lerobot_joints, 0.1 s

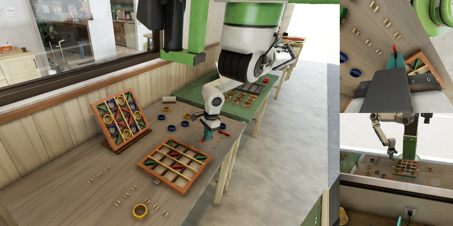R joints 103 87 -134 138 -130 65 -15, 458 -144 71, 2 -2 -100, -87 49 -3, 6. Torso joints 525. Base. Camera 175 571 650, 51 -70 -51, -80 -60 2
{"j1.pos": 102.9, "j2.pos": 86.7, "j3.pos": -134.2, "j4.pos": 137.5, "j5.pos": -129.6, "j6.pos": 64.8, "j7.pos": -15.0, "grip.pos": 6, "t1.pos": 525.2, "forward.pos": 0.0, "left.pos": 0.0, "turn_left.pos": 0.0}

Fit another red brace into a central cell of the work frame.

{"j1.pos": 98.0, "j2.pos": 85.7, "j3.pos": -135.0, "j4.pos": 139.4, "j5.pos": -131.9, "j6.pos": 66.7, "j7.pos": -17.3, "grip.pos": 0, "t1.pos": 525.3, "forward.pos": 0.0, "left.pos": 0.0, "turn_left.pos": 0.0}
